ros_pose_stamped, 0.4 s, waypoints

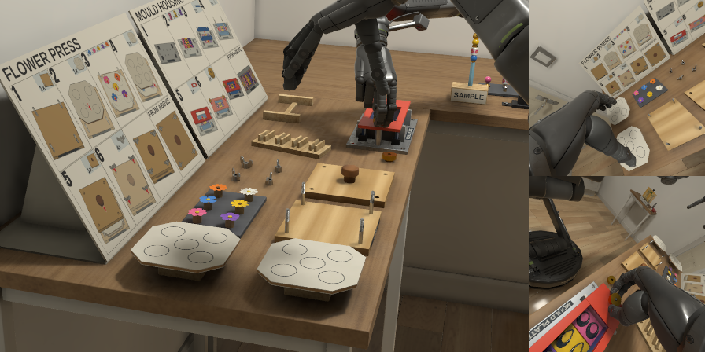R 491 -189 863, 0 -1 -100, -33 95 -1, 17, tips 14 32 124, 24 64 125, 6 64 125, -10 40 61, -21 39 55. L 499 307 1059, 0 0 -100, -100 0 0, 96, tips 15 12 123, 21 -106 124, 4 -106 125, -13 -107 122, -28 -104 102. Base. Camera 333 1354 1340, 23 -90 -37, -97 -25 3
right_pose: {position: {x: 0.4912, y: -0.1889, z: 0.8628}, orientation: {x: -0.165, y: 0.986, z: -0.004, w: 0.000}}
right_gripper: {position: 0.0174}
right_thumb: {thumb_x: 0.0140, thumb_y: 0.0318, thumb_z: 0.1238}
right_index: {index_x: 0.0243, index_y: 0.0638, index_z: 0.1247}
right_middle: {middle_x: 0.0065, middle_y: 0.0645, middle_z: 0.1247}
right_ring: {ring_x: -0.0095, ring_y: 0.0399, ring_z: 0.0614}
right_little: {little_x: -0.0206, little_y: 0.0392, little_z: 0.0551}
left_pose: {position: {x: 0.4990, y: 0.3065, z: 1.0586}, orientation: {x: 0.707, y: -0.707, z: -0.001, w: 0.001}}
left_gripper: {position: 0.0960}
left_thumb: {thumb_x: 0.0151, thumb_y: 0.0120, thumb_z: 0.1231}
left_index: {index_x: 0.0211, index_y: -0.1057, index_z: 0.1242}
left_middle: {middle_x: 0.0040, middle_y: -0.1062, middle_z: 0.1253}
left_ring: {ring_x: -0.0125, ring_y: -0.1069, ring_z: 0.1215}
left_little: {little_x: -0.0281, little_y: -0.1044, little_z: 0.1022}
base: {forward: 0.0000, left: 0.0000, turn_left: 0.000}

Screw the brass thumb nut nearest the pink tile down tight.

right_pose: {position: {x: 0.4901, y: -0.1883, z: 0.8620}, orientation: {x: 0.242, y: 0.970, z: 0.000, w: -0.001}}
right_gripper: {position: 0.0024}
right_thumb: {thumb_x: 0.0171, thumb_y: 0.0517, thumb_z: 0.1166}
right_index: {index_x: 0.0221, index_y: 0.0547, index_z: 0.1216}
right_middle: {middle_x: 0.0056, middle_y: 0.0536, middle_z: 0.1208}
right_ring: {ring_x: -0.0095, ring_y: 0.0408, ring_z: 0.0571}
right_little: {little_x: -0.0210, little_y: 0.0402, little_z: 0.0523}
left_pose: {position: {x: 0.4993, y: 0.3072, z: 1.0579}, orientation: {x: 0.708, y: -0.707, z: -0.001, w: 0.000}}
base: {forward: 0.0001, left: 0.0004, turn_left: 0.000}
